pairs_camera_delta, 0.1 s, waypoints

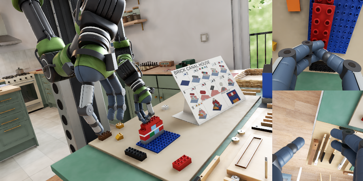R -60 61 406, 17 95 25, 41 -30 86, 45, tips 0 -32 145, 12 30 146, -12 31 146. L 43 130 867, 16 95 28, 70 9 -71, 0, tips 0 1 141, 12 2 143, -12 1 144. Base. Camera 467, -17 -95 -25

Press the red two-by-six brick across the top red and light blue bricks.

R: position x=+2 y=+1 z=-2 rotation rx=+0.1 ry=-0.4 rz=+0.1 grip=-1 thumb thumb_x=+0 thumb_y=+0 thumb_z=-1 middle middle_x=+0 middle_y=+0 middle_z=+0 | L: position x=+3 y=-14 z=-2 rotation rx=-0.4 ry=+0.2 rz=-0.2 thumb thumb_x=+0 thumb_y=+1 thumb_z=+2 index index_x=+0 index_y=+2 index_z=+2 middle middle_x=+0 middle_y=+0 middle_z=+1 | base forward=+0 left=+0 turn_left=+0.0
